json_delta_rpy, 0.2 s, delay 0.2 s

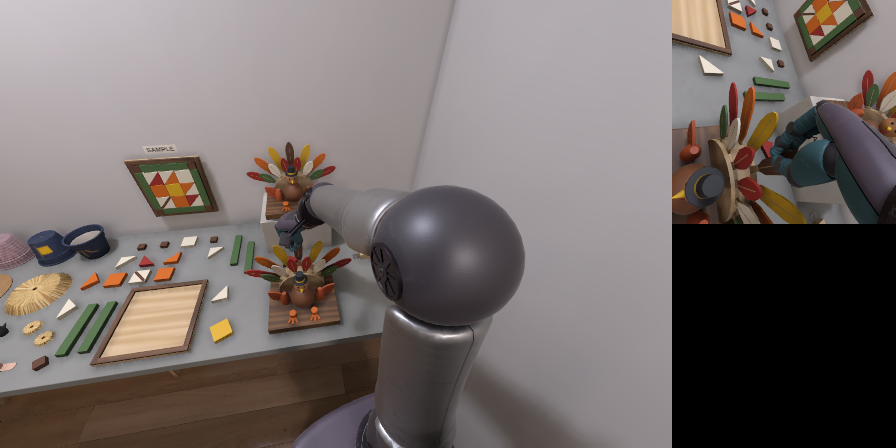R 527 71 184, 9 -8 -99, 80 61 2, 0, tips 16 40 123, 23 49 124, 6 50 125, -10 43 56, -22 42 51. Base. Head -20 40. Camera 21 125 681, 72 -26 -64, -34 -94 0

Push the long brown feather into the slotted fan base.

{"arm": {"position": {"x": -0.6, "y": 0.2, "z": -6.4}}}
